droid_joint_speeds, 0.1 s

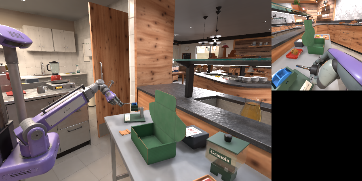R joints -26 113 36 -54 -98 121, 604 83 156, 65 -9 -75, -11 -99 2, 26, tips 15 23 122, 23 65 123, 6 64 123, -8 28 65, -17 31 56. Torso joints 391. Base. Camera 343 -913 482, 35 91 -21, 93 -36 -1

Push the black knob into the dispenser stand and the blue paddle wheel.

[-0.32, -0.29, 0.105, -0.14, -0.45, 0.76, 0.88, 0.000, 0.000, 0.000, 0.000, 0.000, 0.000, 0.000, 0.000, 0.000, 0.000, 0.000, 0.000, 0.000, 0.000, 0.000, 0.000, 0.000, 0.000, 0.00]
